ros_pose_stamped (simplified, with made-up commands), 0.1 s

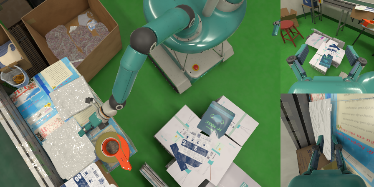R 197 -853 686, 0 -87 -50, 0 50 -87, 20. L 416 29 898, 59 -75 -29, -78 -62 3, 96. Camera 406 -679 1809, -17 12 -98, 60 80 -1
right_pose: {position: {x: 0.1970, y: -0.8526, z: 0.6859}, orientation: {x: 0.002, y: -0.866, z: 0.501, w: 0.001}}
right_gripper: {position: 0.0198}
left_pose: {position: {x: 0.4159, y: 0.0285, z: 0.8975}, orientation: {x: 0.728, y: -0.340, z: 0.532, w: 0.268}}
left_gripper: {position: 0.0960}

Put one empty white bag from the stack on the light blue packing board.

right_pose: {position: {x: 0.1965, y: -0.8533, z: 0.6858}, orientation: {x: 0.000, y: -0.864, z: 0.503, w: -0.002}}
right_gripper: {position: 0.0000}
left_pose: {position: {x: 0.4157, y: 0.0286, z: 0.8977}, orientation: {x: 0.728, y: -0.340, z: 0.532, w: 0.268}}
